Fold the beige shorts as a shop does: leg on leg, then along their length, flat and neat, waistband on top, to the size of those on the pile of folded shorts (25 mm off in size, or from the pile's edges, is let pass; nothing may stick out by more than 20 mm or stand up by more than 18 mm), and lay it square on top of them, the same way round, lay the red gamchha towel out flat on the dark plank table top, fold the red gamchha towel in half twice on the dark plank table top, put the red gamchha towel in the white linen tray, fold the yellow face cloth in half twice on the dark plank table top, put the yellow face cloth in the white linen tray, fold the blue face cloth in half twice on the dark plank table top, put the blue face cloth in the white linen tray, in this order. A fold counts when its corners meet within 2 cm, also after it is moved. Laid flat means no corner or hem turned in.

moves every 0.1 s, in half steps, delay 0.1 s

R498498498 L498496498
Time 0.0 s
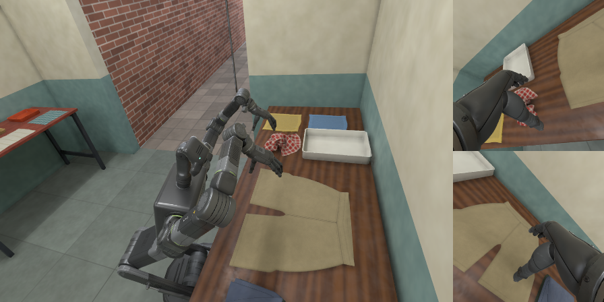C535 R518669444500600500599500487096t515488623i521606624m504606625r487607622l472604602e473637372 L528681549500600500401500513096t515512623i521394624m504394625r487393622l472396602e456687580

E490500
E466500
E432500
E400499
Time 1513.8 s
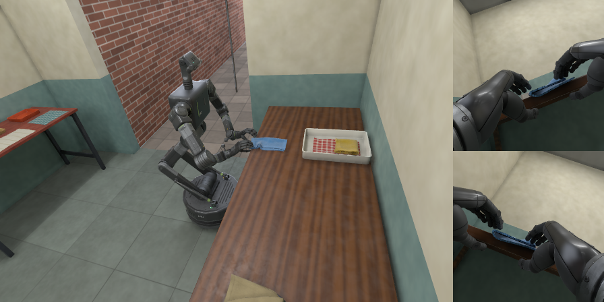C535 R508747600594531511532406489047t515516625i521577625m504578625r488579622l472581609e438713534 L515747624570532436467594511048t515485624i521422625m504421625r488421622l473419609e458733731

R513498496 L511498494
R511498496m500499500r500499500l500499500 L510496497t500499500r500501500l500501500
R506494498e508494499 L508494498m500501500
R502492499t500502500i500498500m500497500r500497500l500497500 L504492499t500497500i500503500m500503500r500503500l500503500
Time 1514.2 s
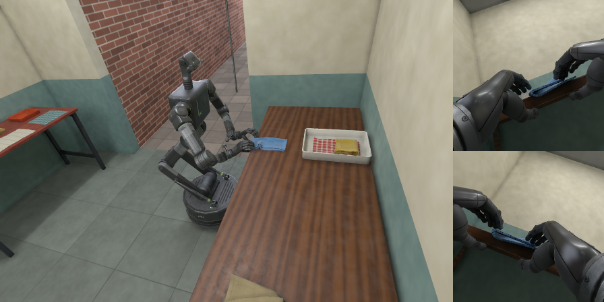C535 R510747600594531512532406490047t515516625i521577625m504578625r488579622l472581609e439713534 L517746623570532436467594511047t515484624i521422625m504421625r488421622l473419609e459733730

R498488501t500505500m500499500r500494500l500494500 L502490499t500496500i500502500m500501500
R498488501t500502500m500499500r500498500l500498500 L500488500t501491499i500505499m500502499
R498486501t500505499i500497500m500498500r500495500l500495500 L500486500t500498500i500501500m500501500
R498486501t500501500i500499500m500499500r500498500l500498500 L500486500i500501500m500501500r500502500l500502500
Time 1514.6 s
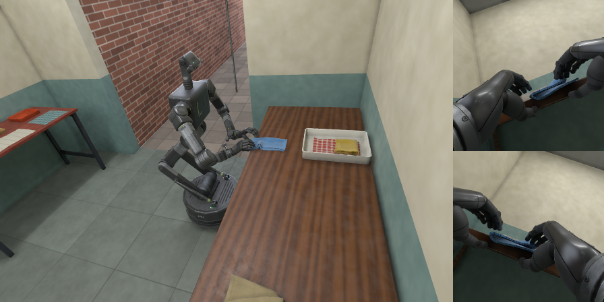C535 R510745600594531511532406490042t515519625i521575625m504576625r488574622l472576609e439712533 L517745623570532436467594511038t515478624i521426625m504424625r488424622l473422609e459733730

R498488501t500506499i500497500m500498500r500496500l500496500 L500488500t499500500
R497488499t500499500i499500500m499500500r499500500l500500501 L498490501t500494499i500503500m500501500r500503500l500503500
R498490501t500504500i500497500m500498500r500497500l500497500 L498490501t500499500i500502500m500504500
R496492501t500500501i500498500r500500499l501500500 L498492501t500498500m500501500r500503500l500503500
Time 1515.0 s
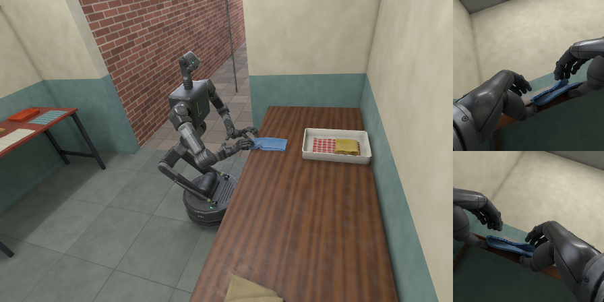C535 R510742600594531511532406490037t515522624i521573625m504574625r487571622l472573610e439711532 L517743623570532436467594511034t515476624i521427625m504425625r488427622l473425609e459732731

R496494501t500501500m500499500r500497500l500497500 L500494500t500501501i500501500m500501500
Rt500507498i500496499m500497499r500496500l500497500 L500496500i500501500r500504500l500504500
Rt501512497i500493499m500496499l500496500 Lt500494499i500503500m500502500r500504500l500504500
R500498500t501509498i500495499 Lt500499500i500499500m500500501r500500499l499500500
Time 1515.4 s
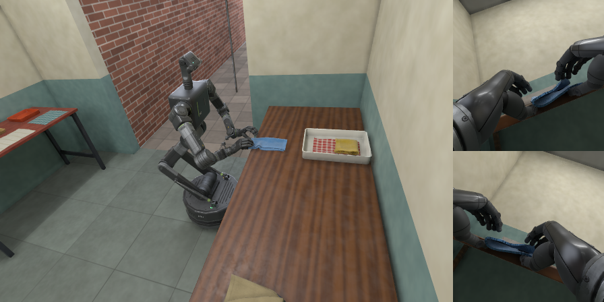C535 R509742600594531511532406489028t515527623i521569625m504571625r487567622l472569609e439710532 L517742623570532436467594511033t515476624i521429625m504427625r488431622l473428609e459732731

Rr500499500 Lt500495499i500502500m500501500r500502500l500502500
R498498501t500500501m500499500r500498500l500498500 L498498501t500503500i500501500m500502500r500498500l500499500
Rt499497501 Lm500503499l500499500
Rt499496501i500501501r500498500l500498500 Lm500502500
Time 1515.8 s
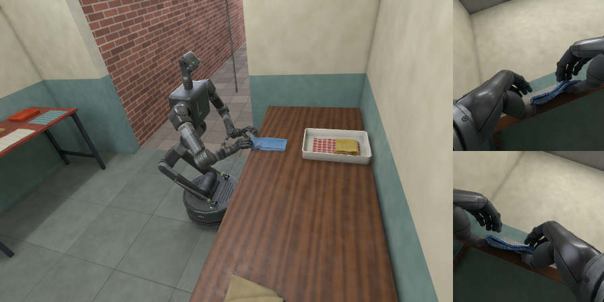C535 R509741600594531511532406489019t516533623i521565624m504569624r488565622l472567609e439710531 L517742623570532436467594511029t515474624i521431625m504429625r488431622l473429609e459732731

Rm500500501
Rt500497501l500499500
hold
Rr500499500l500499500
Rm500499500
Lt500501500i500499500m500499500r500499500l500499500
R500496500499500498500t500498500i500502500m500501500r500503500l500503500 L500500500
R501494502t500495500i500504500m500503500r500507500l500507500 L500502500t500502500i500497500m500498500r500498500l500497500
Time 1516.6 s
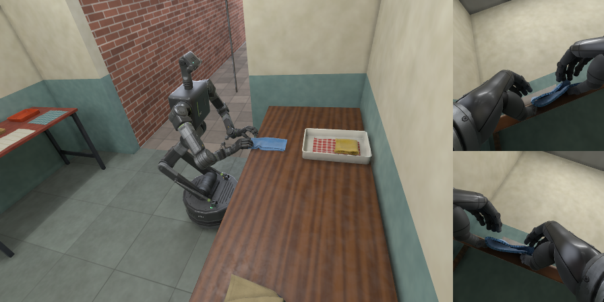C535 R509741600594531511532406489024t515528624i521566625m504568625r488563622l472565609e439710531 L517742623570532436467594511031t515476624i521430625m504430625r488429622l472428609e459732731

R501494502499500496500t500493500i500506500m500504500r500510500l500510500 L500504500r500498500
R501494502498500494500t500495500i500504500r500507500l500507500 L502504499t500503500i500497500m500497500r500497500l500496500
R500494500498500494500t500496500i500504500m500504500r500505500l500505500 L502504499
R500494500498500494500t500496500i500504500m500504500r500504500l500504500 L502504499t500504500i500497500m500496500r500496500l500497500
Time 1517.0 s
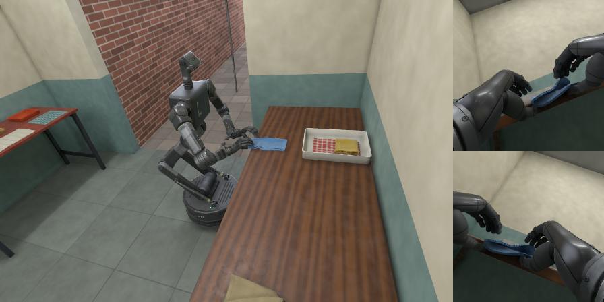C535 R509740600595529511530405490035t515522624i521572625m504572625r488572622l472574609e439711532 L517742623570532436467594511036t515479624i521427625m504427625r488427622l473425609e459732731

R500494500t500496500m500504500r500504500l500504500
R500494500499500496500t500496500i500503500m500503500r500503500l500503500 L499502498t500504500i500496500m500497500r500497500l500497500
R500494500499500496500i500503500m500503500r500503500l500503500 L499502496m500498500r500498500
R500494500498500494500t500496500i500504500m500504500r500504500l500504500 L499502492t500504500i500496500m500497500r500497500l500496500
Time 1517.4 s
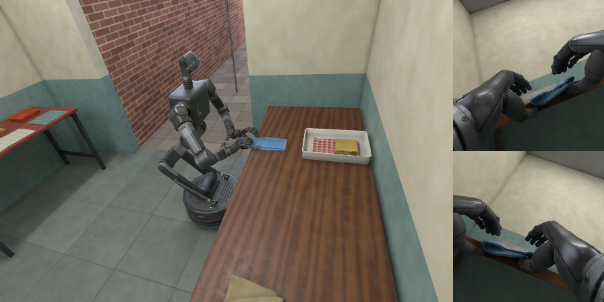C535 R509739600596526511527404491044t515518624i521576625m504576625r488577622l472579609e439711532 L517743623570532436467594511044t515483624i521424625m504423625r488423622l473421609e459733731

R498494501498500494500r500503500 L498500488
Rt500497500i500503500m500502500r500503500l500502500 L498500486499502498500t501503501m500497500r500497500
R500498500499500498500m500501500 L498500488l500499500
R500498500499500498500i500501500r500501500 L499500492500500500500t500501500i500499500
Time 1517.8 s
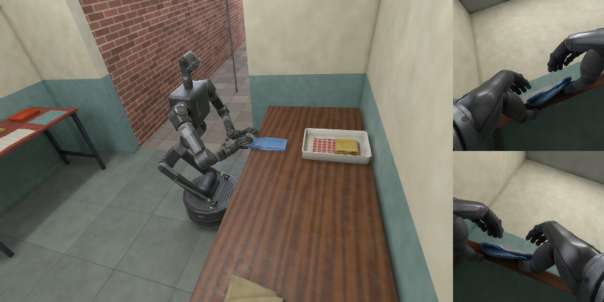C535 R509738600597523511524403492051t515514624i521580625m504580625r487581622l472583610e439711532 L516744621570531435468594511051t515487624i521420625m504420625r488420622l473417609e459733729

hold
hold
hold
R496500501
R492500501
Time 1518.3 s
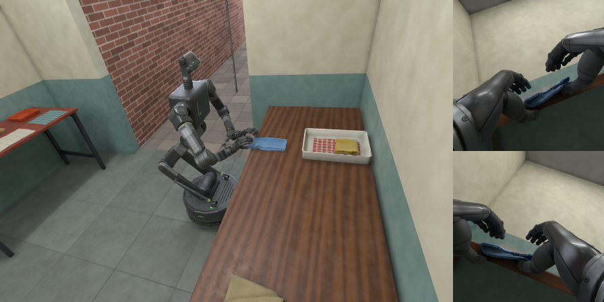C535 R509738600597522511523403492053t515513624i521581625m504581625r487581622l472583610e439711532 L516744620570531435468594511053t515488624i521419625m504419625r487419622l473417609e459734728

R488500502e502498499
R488500502t500499500i500501500m500501500r500501500l501501500
R490504501
R491508499t500498500i500501500m500502500r500501500l500502500
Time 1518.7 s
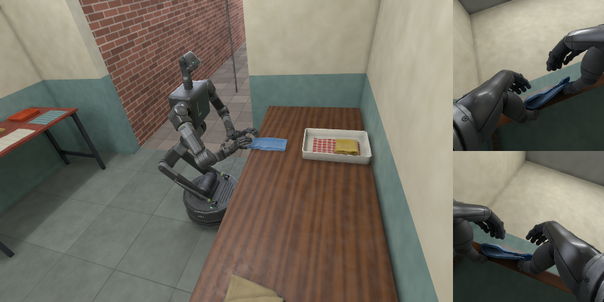C535 R507739601597522511523403493053t515513624i521581625m504581625r487582622l472583610e439711532 L516744620570531435468594511053t515488624i521419625m504419625r487419622l473417609e459734728

R495512497r500501500
R497514497t500498500i500502500m500502500r500502500
R501516496m500501500
R501518496m500501500l500501500
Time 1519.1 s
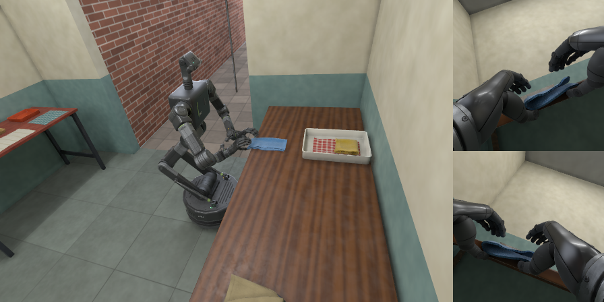C535 R506741600597522511523403492057t515511624i521582625m504583625r487583622l472585609e438712533 L516744620570531435468594511053t515488624i521419625m504419625r487419622l473417609e459734728

R503516495
R504512494
R504508494
R506504494
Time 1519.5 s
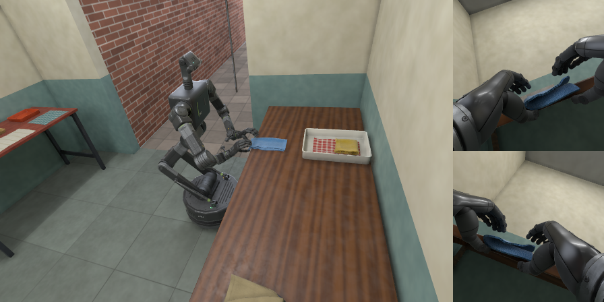C535 R506744599597522511523403493058t515510624i521583625m504584625r487584622l472586609e438713533 L516744620570531435468594511053t515488624i521419625m504419625r487419622l473417609e459734728

R510502492
R512500492
R513498494
R509498495
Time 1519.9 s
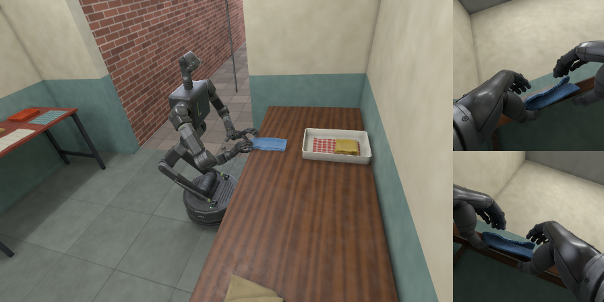C535 R508745598597522511523403493058t515510624i521583625m504584625r487584622l472586609e438713533 L516744620570531435468594511053t515488624i521419625m504419625r487419622l473417609e459734728

R505498496
hold
hold
hold
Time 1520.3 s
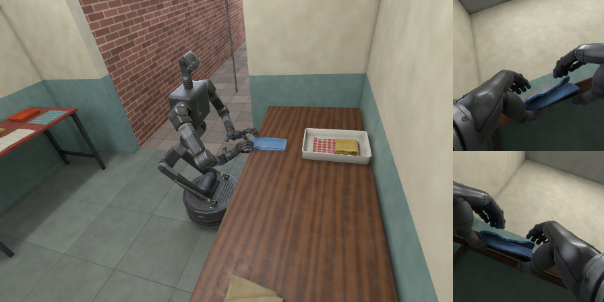C535 R509745597597522511523403492058t515510624i521583625m504584625r487584622l472586609e438713533 L516744620570531435468594511053t515488624i521419625m504419625r487419622l473417609e459734728

R500498500 L499496498t500499500i500501500m500501500r500501500l500501500
R500494500501500502500 L497494499
R503488501501500504500t500501500i500499500m500499500r500499500l500499500 L497490499498500501500t500497500r500505500l500504500
R503486501501500504500 L498490501t500492500i500503500m500502500r500506500l500506500
R501484502499500504500t500502500 L500488500t500498500i500501500m500501500r500503500l500503500
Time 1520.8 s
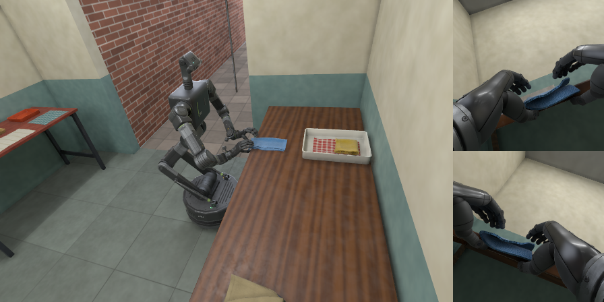C535 R509743597597524511525403492058t515511624i521583625m504583625r487584622l472586610e438712533 L516743620570531435468594510050t515486624i521420625m504420625r488422622l473420609e459734728

R500486500500500506500t500503500i500498500r500498500l500498500 L500490500m500501500l500499500
R500486500502500506500t500501500i500499500r500498500l500496500e504488492 L497490499t500501500i500501500m500501500r500498500
R500488500502500506500t500501500r500495500l500496500e504490494 L498492501t500497500i500502500r500503500l500503500
R500490500501500504500t500506500i500497500m500498500r500495500l500496500e503492495 L500492500t501500500i500501500r500500499l500501500
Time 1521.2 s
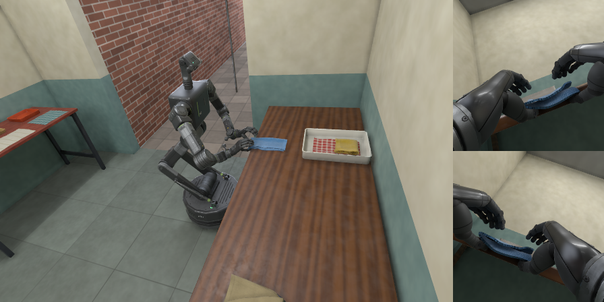C535 R509741597596527511528404491055t515513624i521582625m504583625r487582622l472582610e438710531 L516741620570531435468594510047t515484624i521422625m504421625r488423622l473421609e459734728

R498492501501500504500t500503500m500497500r500498500l500499500 L500494500t500498500i500501500m500501500r500503500l500503500
R498492501501500504500t500502500i500498500m500499500r500497500l500498500 L498494501t500500501r500499500l500499500
R498492501501500504500t500499500m500499500r500499500l500501500 L498494501t500497500i500501500r500503500l500503500
R498494501501500504500t500500501r500498500l500498500 L500494500t500501500i500501500m500502500r500498500l500498500
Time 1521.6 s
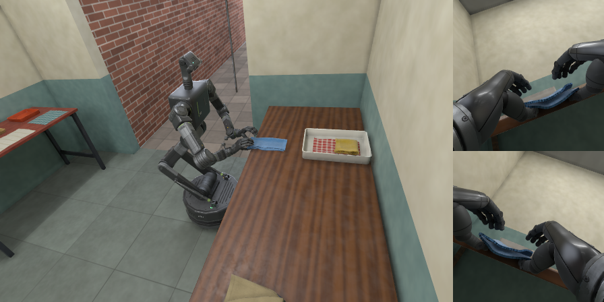C535 R509740597595530511531405491049t515516624i521579625m504581625r487577622l472579610e438709530 L516740620570531435467594510044t515482625i521423625m504422625r488425622l473423609e459734729

Rt500505500i500497500m500498500r500498500l500497500 L500496500t500501500
R500496500t500502500m500497500r500499500l500499500
Rt500503500i500498500m500499500r500498500l500498500
R500498500t500499500m500499500r500501500l501501500
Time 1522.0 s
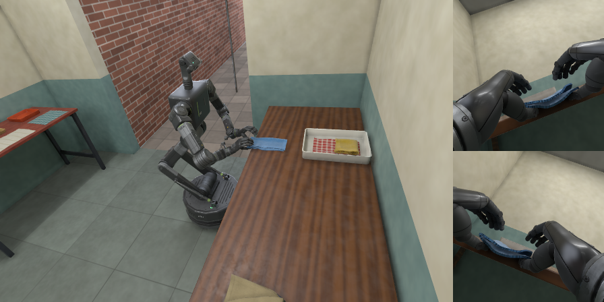C535 R509739597594531511532406490044t515518624i521577625m504578625r488575622l472578610e438708529 L516739620570531435467594510043t515483625i521424625m504424625r488424622l473421609e459734729

Rm500498500
Ri500499500
Rm500498500
Ri499500500m500499500r500498500l500498500 Lt500498500r500503500l500503500
R498500501t500505500i500498500m500499500r500495500l500495500 L500500500t500494499i500502500m500502500r500506500l500506500
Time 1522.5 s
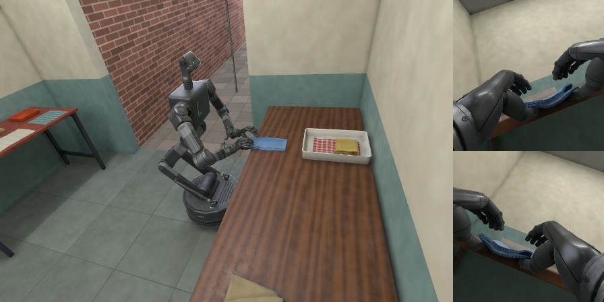C535 R509739597594531511532406490044t515518624i521576625m504576625r487576622l473578610e438708529 L516739620570531435468594510043t515483625i521424625m504424625r488423622l473421609e459734729

Rt500503500i500497500m500497500r500497500l500499500 Lt500496500i500503500m500504500r500503500l500503500
R498502501501500502500t500503500i500499500m500499500r500496500l500496500 L498502501t500497500i500501500m500501500r500504500l500504500
R498502501t500499500r500499500l500500499 L498502501t500501500m500501500r500501500l499500500
R498502501t500500499i500499500m500499500r500498500l500497500 L498504501t499500500i500501500r500502500l500502500
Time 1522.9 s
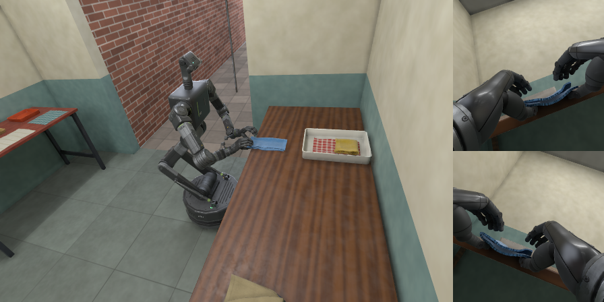C535 R508740597594531511532406490038t515521624i521574625m504574625r488572622l473575610e438708529 L515740620570531435468594510036t515478625i521426625m504427625r488428622l473426609e459734729

R498502501502500499500t500505499i500497500r500498500l500497500 L498504501t500495499i500503500m500502500r500503500l500503500
R498504501t500503500m500497500r500497500 L498504501t500497500m500504500
R498504501t500503501i500496500m500495500r500496500l500495500 L498504501502500499500t500496500i500504500m500505500r500504500l500504500
R498504501t500503501i500496500m500495500 L498504501t500497500i500504500m500505500
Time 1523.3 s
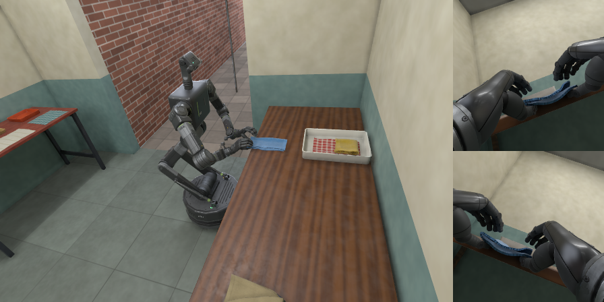C535 R508740597594531512533406489034t515524624i521572625m504573625r488569622l473571609e438709529 L515741620570531435468594510032t515475624i521428625m504429625r488432622l473429609e459734729

R496504501t500504500i500496500m500495500r500495500l500495500 Lt500496500i500504500m500505500r500504500l500505500
Rt500505500i500496500m500495500l500497500 L498502501t500496500i500504500m500505500
R498502501t500505500i500496500m500495500r500495500l500496500 L496504501t500496500i500504500m500505500r500504500l500505500
R498504501t500505500i500496500m500495500r500497500 Lt500496500i500504500m500504500r500503500
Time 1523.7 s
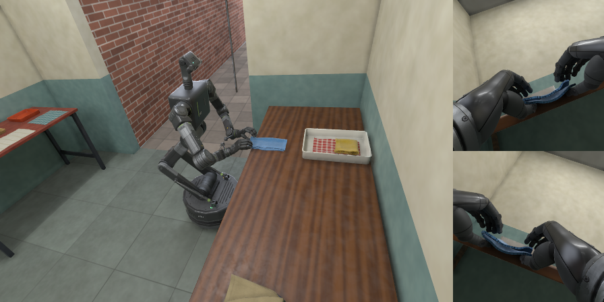C535 R507741598594531512532406489024t515527624i521567625m504566625r488564622l473566609e437709530 L515741620570531436468594511022t515472624i521433625m504435626r488436622l473434609e458734729

Rt500505500i500496500m500495500r500496500l500496500 L498504501t500496500i500504500m500505500r500505500l500504500
R498504501t500505500i500495500m500495500 L498502501t500496500i500504500
R498502501t500505500i500495500m500495500r500496500l500496500 L498502501t500496500i500505500m500505500r500504500l500504500
R498504501t500504500i500495500m500496500 L498502501t500496500i500505500
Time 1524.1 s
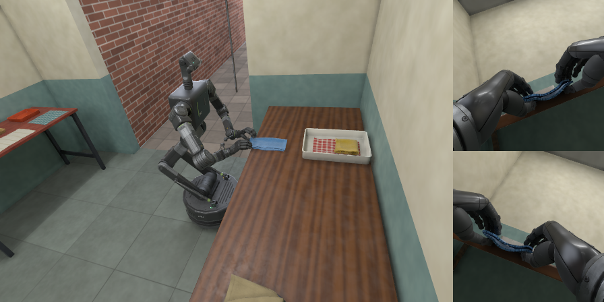C535 R507742598594531512532406489012t515534625i521561625m504560625r488559622l472561609e437710530 L514742620570531435468594511012t515467624i521438625m504441626r488441622l473439609e458734729

Rt500502499i500499500m500499500r500496500l500496500 L498504501t500496500i500505500
Rt500508498i500496499m500497499r500495500l500495500 L498502501t500495499i500502499m500502499r500505500l500505500
Rt501513496i500494498m500496498 Lt501489496i500505498m500505498r500506500l500506500
R500500500t501514495i500493497m500495498 Lt501486495i500507497m500506497
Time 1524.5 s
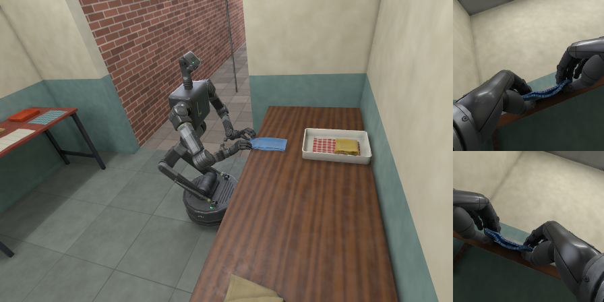C535 R507743598594531512532406489005t515537624i521558625m504557626r487554622l472556610e437710530 L514743620570531436468594511005t515464625i521443625m504443626r488444622l473443609e458734729

Rt501513495r500499500l500499500
R498502501r500499500l500499500 L500500500t501487496m501506498
hold
hold
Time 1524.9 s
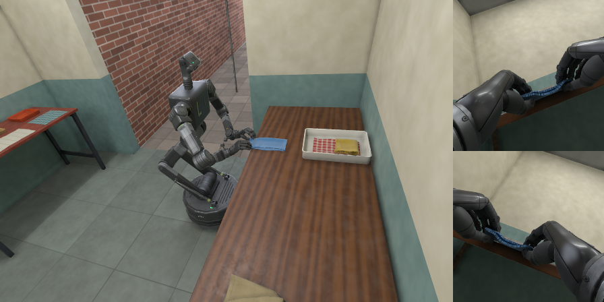C535 R507743598594531512532406489002t516540624i521557625m504556625r488552622l472554609e437710530 L514743620570531436468594511003t515462624i521443625m504444626r488449622l473448609e458734729

L498500501t501487495
Li499507498m500507497r500501500
L500500500
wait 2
R504490501501500502500 L504490499499500503500
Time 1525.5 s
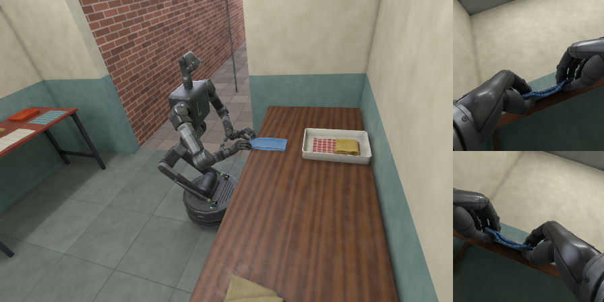C535 R507743598594531512532406489002t516540624i521557625m504556625r488551622l472553609e437711530 L514743620570531436468594511003t515462624i521443625m504444626r487450622l473448609e458734729

R506478500501500504500 L506478498500500506500
R511466496502500508500e506476485 L511466496502498508500
R516460493503500510500e506468481 L517458494504498511500
R523458493504500513500e506466481 L523456493504500513500
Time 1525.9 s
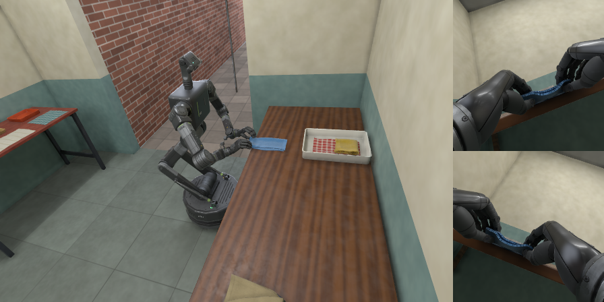C535 R508740598593534512535407488002t516540624i521558625m504555625r488551622l472553609e437708529 L515740620569534436465593511002t515462624i521443625m504444626r488450622l473448609e458734729

R527460491505502515500e504466480 L527458493503500516500
R529462491506500517500e506466481 L529462493506500517500
R530464490506500519500 L530462490506500519500
R530466490506500519500 L530466490506500519500
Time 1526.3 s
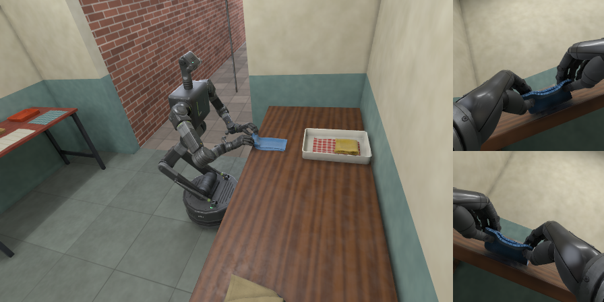C535 R512733596590542513544411485002t516540624i521557625m504555625r488551622l472553609e438702525 L520732618565543437455588514002t515462624i521443625m504445626r488450622l473448609e459734728

R529468491506500517500 L529468491506500517500
R526470489506500517500 L527472491506500517500
R525472492506500517500 L527472491506500517500
R525474492506500517500 L527474491506500517500
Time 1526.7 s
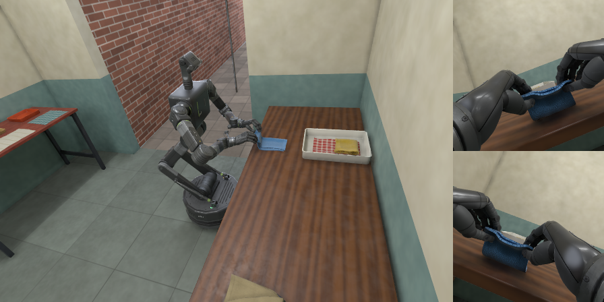C535 R518727594584553515555418482002t516540624i521557625m504555625r488551622l472553609e439695522 L525727616559553439445582517002t515462624i521443625m504445626r488450622l473448609e465733726

R527478491506500517500 L527476491506500517500
R527478491504500518500e512462492 L527480491506500517500
R527480491504500518500e513462494 L527480491506500519500
R527480491506500517500e511464494 L527482491506500519500
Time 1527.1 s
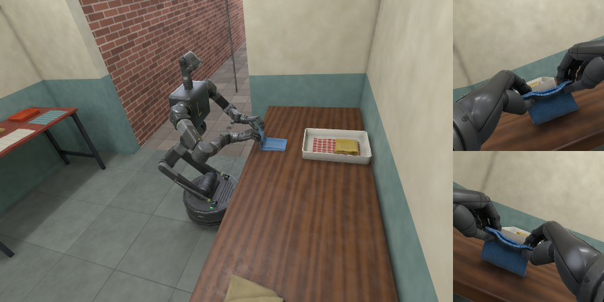C535 R523723592577562517564426479002t516540624i521557625m504555625r488551622l472553609e441689520 L530723615553561441436574520002t515462624i521444625m504445626r488450622l473448609e475729724

R524484490506500517500e509468495 L525482492506500517500
R524484490506500517500 L525484492506500517500
R525484492506500517500 L525484492506500517500
R525486492506500517500 L525486494506500517500
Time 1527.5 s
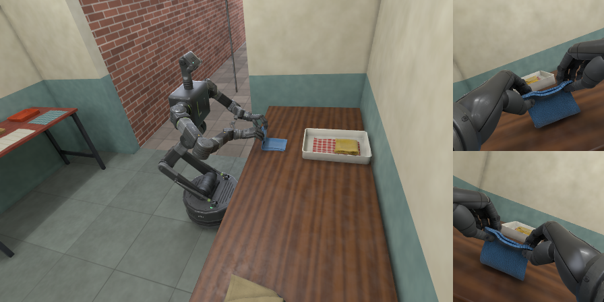C535 R528720591569570519572435477002t516540624i521557624m504555625r488551622l472553609e443682519 L535720613545570444428565523002t515462624i521444625m504445626r488450622l473448609e484724721

R525492492506500517500 L525490494506500517500
R525496492506500517500 L527496491506500517500
R525498492506500517500 L527498491506500517500e533474485
R525502492504500518500 L527502491506500517500e531474486
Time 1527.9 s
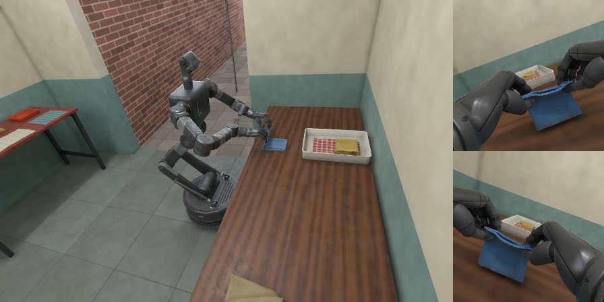C535 R533719589560577522579445474002t515539624i521557624m504555625r488551622l472553609e445677519 L540719611536577447420555526002t515462624i521444625m504445626r488450622l473448609e491720718

R525504492506500517500 L525504494506500517500e529476486
R525506492506500517500 L525506492506500517500
R525506492506500517500 L525506492506500517500
R525506492504500518500 L525508492506500517500
